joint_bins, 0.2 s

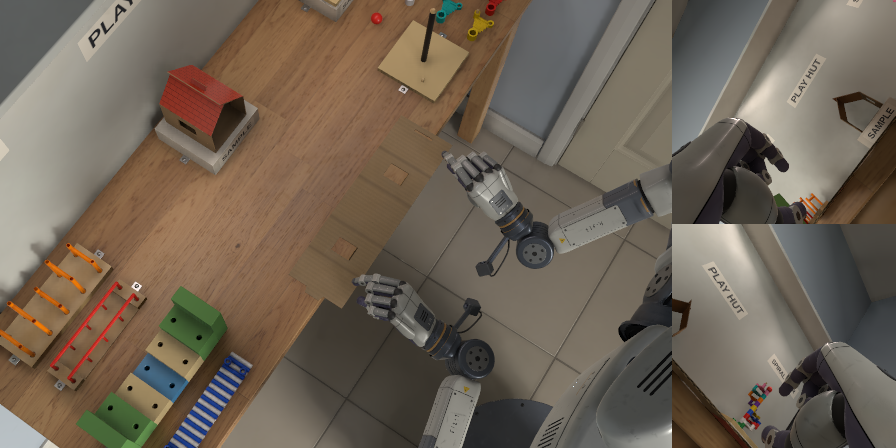R joints 11 62 -65 106 -86 -81 118, 498 -351 43, 93 -30 -20, 26 17 95, 20, tips 15 22 124, 15 71 125, 6 44 74, -10 40 66, -21 39 60. L joints 20 7 -77 94 -84 -80 71, 495 -52 42, 91 26 -33, -39 24 -89, 21, tips 15 -22 124, 15 -71 125, 6 -43 74, -10 -40 66, -21 -39 60. Torso joints 642. Base. Camera 306 327 1551, 19 -29 -94, -82 -57 1

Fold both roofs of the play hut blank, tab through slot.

127 108 127 100 104 106 125 55 128 128 128 128 128 128 128 128 128 128 128 128 128 128 128 126 115 124 96 103 107 134 56 128 128 128 128 128 128 128 128 128 128 128 128 128 128 128 128 128 128 128
